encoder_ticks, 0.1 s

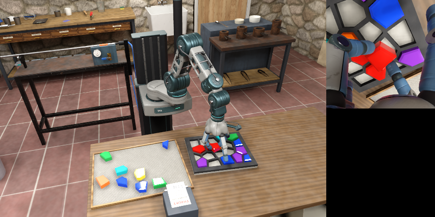R joints -31 14 20 114 0 45 99, 542 187 891, 0 0 -100, 14 -99 0, 33, tips 0 -26 156, 98 0 156, 0 26 157, -98 0 156. Torso joints 584. Base. Camera 1409 -202 1729, -82 14 -55, 20 98 -5
1698,2206,2280,3349,2050,2561,3172,33,0,-26,156,98,0,156,0,26,157,-98,0,156,584,0,0,2048

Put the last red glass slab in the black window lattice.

1668,2202,2321,3341,2050,2528,3235,18,0,-8,148,98,0,156,0,-5,139,-98,0,156,584,0,0,2048
